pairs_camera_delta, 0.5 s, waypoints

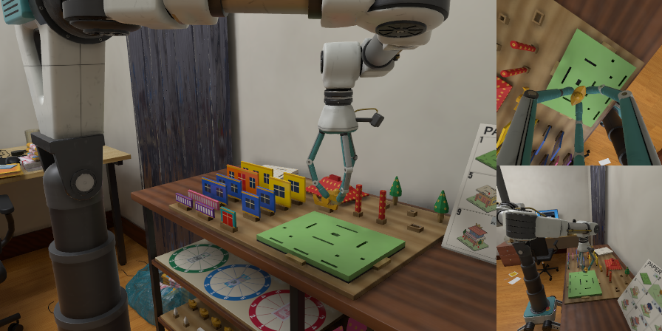R 198 65 902, 3 97 26, -75 19 -63, 27, tips 0 -19 199, 17 10 199, -18 10 199. Base. Camera 432, -4 -97 -26

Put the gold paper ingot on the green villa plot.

position x=+1 y=+41 z=+11 rotation rx=+0.0 ry=+0.1 rz=+0.1 grip=-15 thumb thumb_x=+0 thumb_y=+6 thumb_z=-2 index index_x=-6 index_y=-4 index_z=-2 middle middle_x=+6 middle_y=-5 middle_z=-2
